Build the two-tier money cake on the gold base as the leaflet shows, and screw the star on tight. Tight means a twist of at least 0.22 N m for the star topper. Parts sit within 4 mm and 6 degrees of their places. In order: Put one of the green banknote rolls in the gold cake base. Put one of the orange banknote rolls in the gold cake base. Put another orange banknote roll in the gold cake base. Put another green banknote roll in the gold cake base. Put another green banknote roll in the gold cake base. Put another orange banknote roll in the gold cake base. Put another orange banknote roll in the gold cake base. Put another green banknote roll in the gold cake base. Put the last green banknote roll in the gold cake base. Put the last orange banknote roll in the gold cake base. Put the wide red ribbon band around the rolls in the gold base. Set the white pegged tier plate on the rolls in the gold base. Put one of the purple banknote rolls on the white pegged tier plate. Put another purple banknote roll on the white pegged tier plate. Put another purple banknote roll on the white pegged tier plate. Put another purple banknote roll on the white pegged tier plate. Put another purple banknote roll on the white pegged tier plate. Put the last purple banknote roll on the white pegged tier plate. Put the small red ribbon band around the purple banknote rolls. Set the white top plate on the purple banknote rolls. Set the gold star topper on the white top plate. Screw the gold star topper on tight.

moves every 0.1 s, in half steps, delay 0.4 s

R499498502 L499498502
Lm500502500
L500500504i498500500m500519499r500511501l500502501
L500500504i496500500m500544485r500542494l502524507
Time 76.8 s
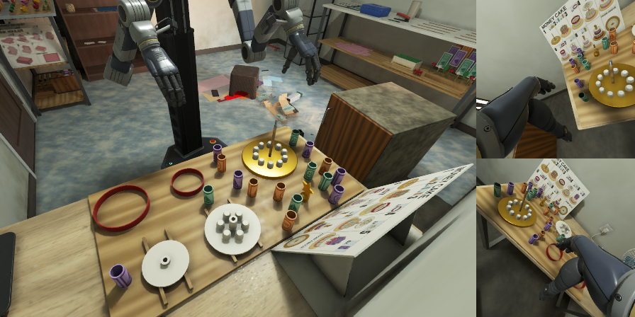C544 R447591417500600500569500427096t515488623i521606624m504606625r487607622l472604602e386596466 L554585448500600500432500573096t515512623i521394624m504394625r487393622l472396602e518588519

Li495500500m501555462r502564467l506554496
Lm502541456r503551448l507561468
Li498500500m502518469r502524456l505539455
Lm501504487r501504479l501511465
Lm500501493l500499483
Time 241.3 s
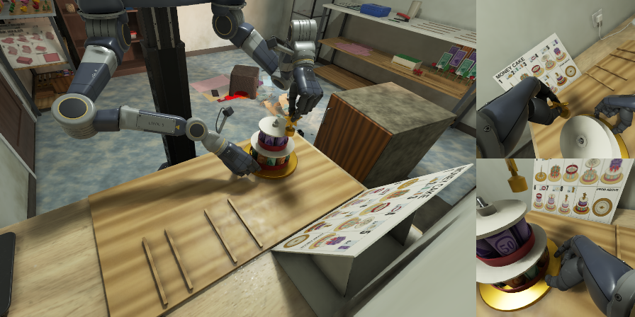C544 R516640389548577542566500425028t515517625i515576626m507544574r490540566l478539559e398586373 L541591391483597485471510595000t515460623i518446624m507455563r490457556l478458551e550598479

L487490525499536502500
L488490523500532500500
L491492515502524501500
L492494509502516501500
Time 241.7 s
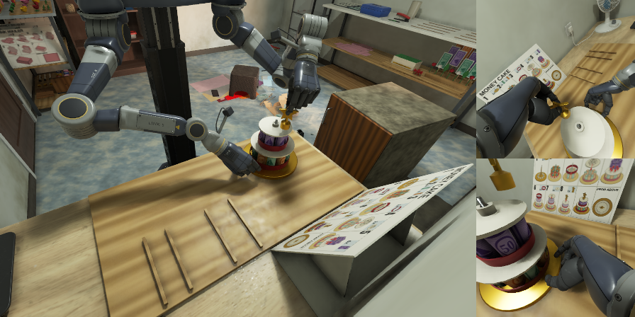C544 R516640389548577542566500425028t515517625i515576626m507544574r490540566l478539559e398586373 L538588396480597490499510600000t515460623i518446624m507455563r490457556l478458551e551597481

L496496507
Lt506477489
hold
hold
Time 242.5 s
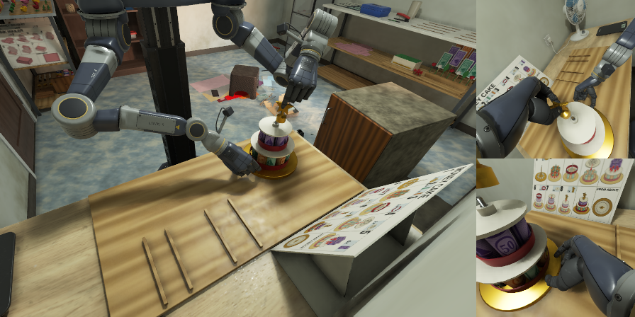C544 R516640389548577542566500425028t515517625i515576626m507544574r490540566l478539559e398586373 L536587401477597496522510597000t515460623i518446624m507455563r490457556l478458551e552595481

hold
L496498500
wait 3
Lt506477489
hold
hold
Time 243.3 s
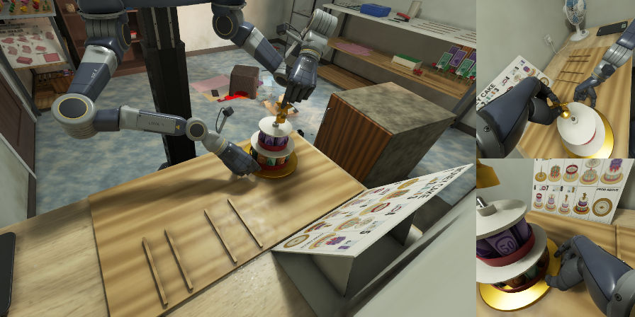C544 R516640389548577542566500425028t515517625i515576626m507544574r490540566l478539559e398586373 L536587401477597496522510597000t515460623i518446624m507455563r490457556l478458551e552595480

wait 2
L498498503
L496498507
L494498510e504500509
L493498512
L494498513t507477489
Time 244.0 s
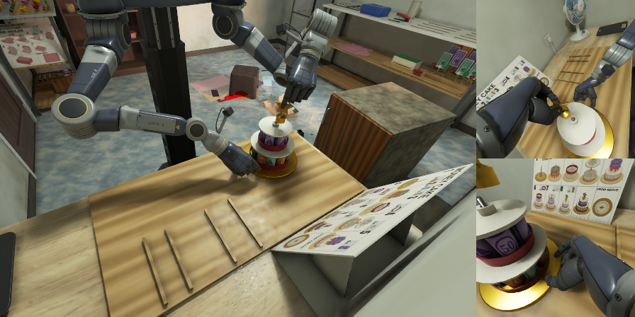C544 R516640389548577542566500425028t515517625i515576626m507544574r490540566l478539559e398586373 L536587401477597496522510597000t516460623i518446624m507455563r490457556l478458551e552595480

R499498502 L493500512
L493500512
L493502512
L495502509
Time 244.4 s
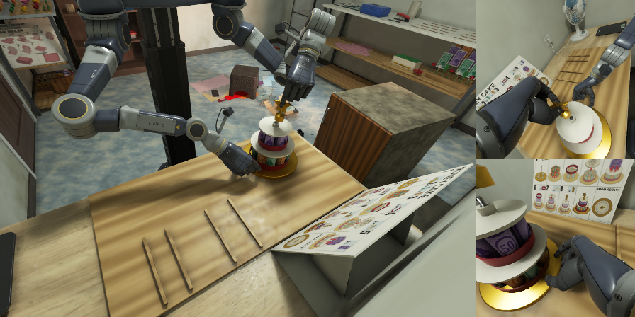C544 R516640389548577542566500425028t515517625i515576626m507544574r490540566l478539559e398586373 L535587403477597495522510597000t516460623i518446624m507455563r490457556l478458551e552595482

L497506505
L498508503
L499506502t504477490i503523488
L499506502
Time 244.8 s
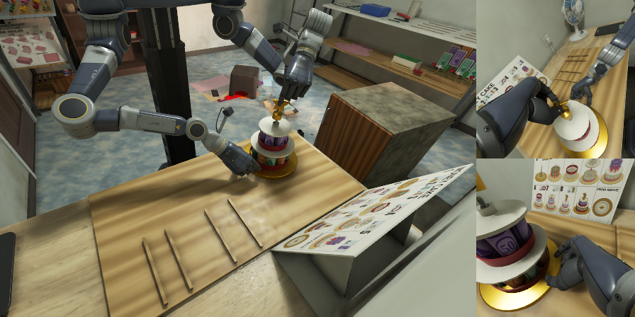C544 R516640389548577542566500425028t515517625i515576626m507544574r490540566l478539559e398586373 L534587405477597495522510597000t518460623i518446624m507455563r490457556l478458551e552597483

L497506501
L497498501
hold
hold
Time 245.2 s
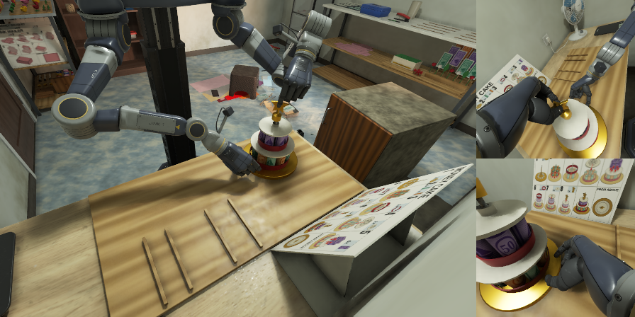C544 R516640389548577542566500425028t515517625i515576626m507544574r490540566l478539559e398586373 L534589405477597495522510597000t518460623i518446624m507455563r490457556l478458551e551598484

hold
hold
hold
L499494502
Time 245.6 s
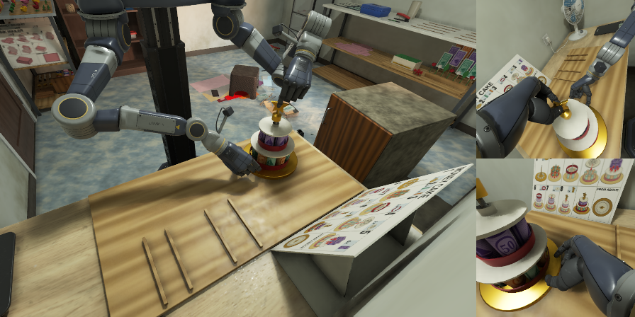C544 R516640389548577542566500425028t515517625i515576626m507544574r490540566l478539559e398586373 L534589405477597496522510597000t518460623i517446624m507455563r490457556l478458551e551598484

L499490502
hold
hold
L497498501
